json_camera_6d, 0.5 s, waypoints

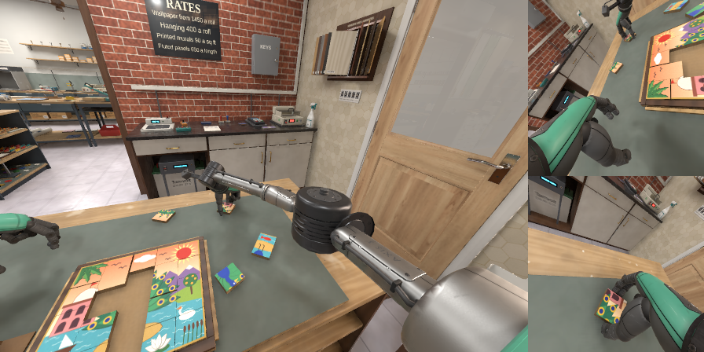R -151 120 697, -5 88 46, 25 -44 86, 59, tips 15 9 125, 24 83 125, 6 84 125, -10 40 66, -21 39 60. L -556 186 414, -5 89 46, -48 38 -79, 66, tips 15 -6 124, 24 -87 125, 6 -87 125, -10 -40 66, -22 -39 59. Base. Camera 467, 5 -88 -47
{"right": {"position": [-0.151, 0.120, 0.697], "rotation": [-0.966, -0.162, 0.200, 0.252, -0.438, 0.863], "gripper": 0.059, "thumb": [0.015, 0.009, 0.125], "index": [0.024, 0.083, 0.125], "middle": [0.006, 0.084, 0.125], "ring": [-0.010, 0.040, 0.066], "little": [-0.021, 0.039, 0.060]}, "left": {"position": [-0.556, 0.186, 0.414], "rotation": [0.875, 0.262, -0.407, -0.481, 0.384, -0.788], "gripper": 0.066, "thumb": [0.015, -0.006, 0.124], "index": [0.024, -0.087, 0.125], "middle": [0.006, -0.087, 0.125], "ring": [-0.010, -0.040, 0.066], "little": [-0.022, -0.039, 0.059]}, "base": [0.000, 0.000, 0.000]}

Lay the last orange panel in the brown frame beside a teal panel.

{"right": {"position": [-0.151, 0.108, 0.688], "rotation": [-0.965, -0.168, 0.202, 0.256, -0.431, 0.866], "gripper": 0.037, "thumb": [0.016, 0.019, 0.124], "index": [0.023, 0.076, 0.124], "middle": [0.007, 0.076, 0.124], "ring": [-0.010, 0.040, 0.063], "little": [-0.021, 0.039, 0.057]}, "left": {"position": [-0.556, 0.186, 0.413], "rotation": [0.875, 0.262, -0.407, -0.481, 0.384, -0.788], "gripper": 0.066, "thumb": [0.015, -0.007, 0.124], "index": [0.024, -0.089, 0.125], "middle": [0.006, -0.086, 0.125], "ring": [-0.010, -0.041, 0.065], "little": [-0.021, -0.039, 0.059]}, "base": [0.000, 0.001, 0.000]}
